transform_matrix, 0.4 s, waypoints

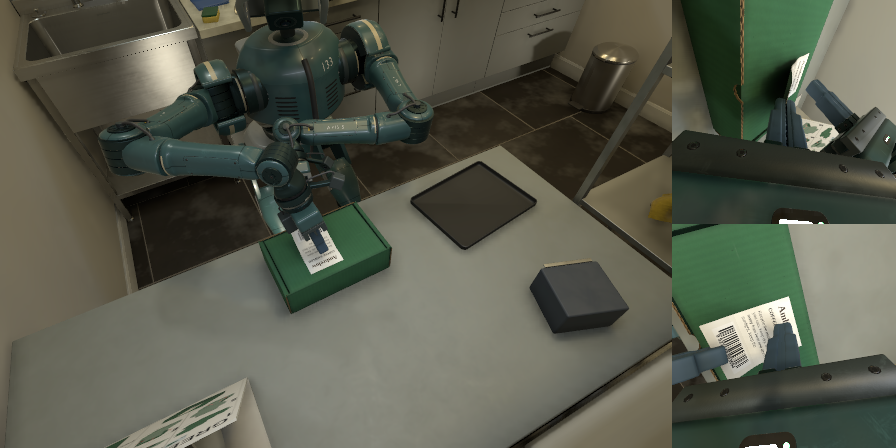R 523 -161 916, 26 19 -95, 97 -6 25, 0. L 441 -160 910, 83 -20 -52, 53 1 85, 0. Base. Camera 973 -321 1542, -59 26 -76, 45 89 -5
right matrix: 0.004 0.967 0.256 0.523 0.979 -0.056 0.194 -0.161 0.202 0.250 -0.947 0.916; gripper: 0.000
left matrix: 0.169 0.530 0.831 0.441 0.979 0.008 -0.205 -0.160 -0.115 0.848 -0.518 0.910; gripper: 0.000
base: 0.000 0.000 0.000

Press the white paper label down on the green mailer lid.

right matrix: 0.005 0.966 0.258 0.523 0.979 -0.058 0.197 -0.154 0.205 0.251 -0.946 0.882
left matrix: 0.170 0.531 0.830 0.441 0.979 0.007 -0.205 -0.160 -0.115 0.848 -0.518 0.909; gripper: 0.002
